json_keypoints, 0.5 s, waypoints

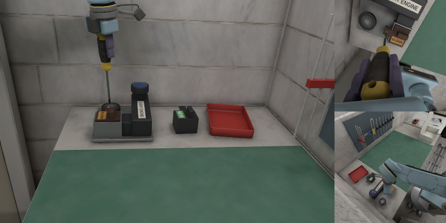R 450 397 231, 9 5 -99, 55 -83 1, 31. Base. Camera 503 -332 433, 13 88 -45, 99 -12 5
{"arm": {"points": [438.9, 390.5, 350.2, 435.7, 418.4, 230.7, 464.0, 375.5, 231.0]}, "base": [0.0, 0.0, 0.000]}

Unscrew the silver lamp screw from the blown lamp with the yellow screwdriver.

{"arm": {"points": [438.8, 390.2, 344.7, 437.8, 414.4, 225.2, 461.5, 378.5, 225.5]}}
